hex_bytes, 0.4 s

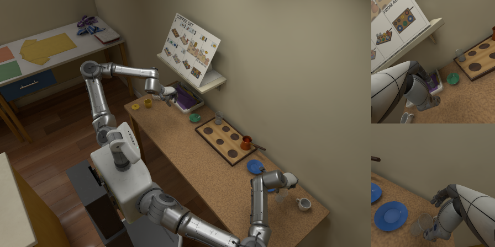R 484 1228 681, 9 99 4, 89 -10 44, 69, tips 12 8 134, 26 94 136, 7 93 135, -11 44 71. L -99 1146 1227, 6 100 6, -74 8 -67, 13, tips 15 -30 134, 16 -72 136, 7 -47 80, -11 -44 72. Base. Camera 1360, -1 74 68, 100 1 0

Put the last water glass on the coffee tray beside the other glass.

79580B86C8057FD810544800800800800800800800800800800800800800800800800800800DFB800800800800800800800800800800800800800800800
